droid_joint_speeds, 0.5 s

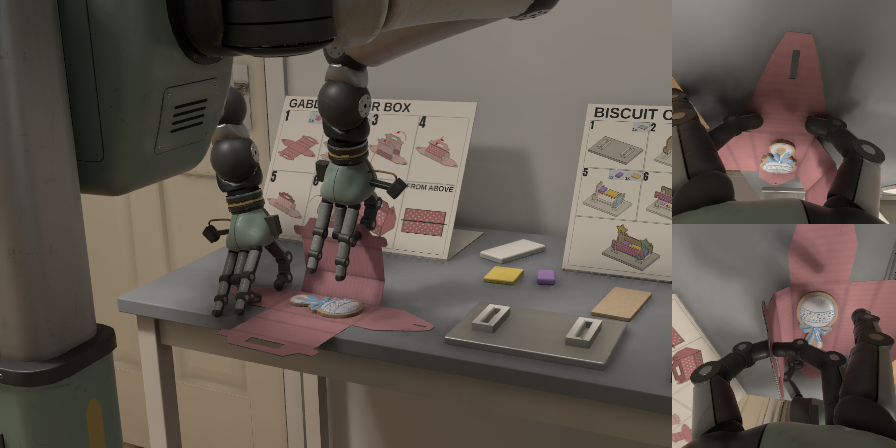R joints 93 32 -109 115 -67 -17 -2, 490 -112 860, 22 6 -97, -97 14 -21, 0, tips 0 -20 128, 23 81 144, 0 -5 126, -23 89 140. L joints 90 19 -125 98 -44 -1 -19, 468 37 763, -2 -21 -98, 99 -10 0, 44, tips 0 32 129, 23 -102 129, 0 -30 130, -23 -103 129. Torso joints 730. Base. Camera -686 -665 1261, 86 43 -27, 44 -90 -4

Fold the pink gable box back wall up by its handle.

[-0.04, -0.06, -0.09, 0.21, -0.04, -0.50, 0.26, 1.00, 0.000, 0.000, 0.000, 0.000, -0.004, 0.001, 0.000, -0.002, -0.002, 0.000, 0.000, 0.000, 0.00, 0.00, 0.00, 0.00, 0.00, 0.00, 0.00, 0.62, 0.000, 0.000, 0.000, 0.000, 0.000, 0.000, 0.000, 0.000, 0.000, 0.000, 0.000, 0.000, 0.000, 0.000, 0.000, 0.000]
